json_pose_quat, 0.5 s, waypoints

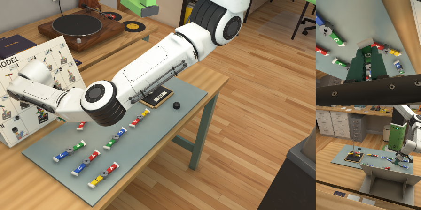R 671 323 896, -3 -34 -94, 100 -9 0, 15. Base. Camera -176 612 1683, 58 -51 -63, -59 -80 10
{"arm": {"position": [0.671, 0.323, 0.896], "rotation": [0.117, 0.726, 0.666, -0.125], "gripper": 0.015}, "base": [0.000, 0.000, 0.000]}

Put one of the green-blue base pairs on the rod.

{"arm": {"position": [0.708, 0.180, 0.979], "rotation": [0.074, 0.888, 0.426, -0.157], "gripper": 0.000}}
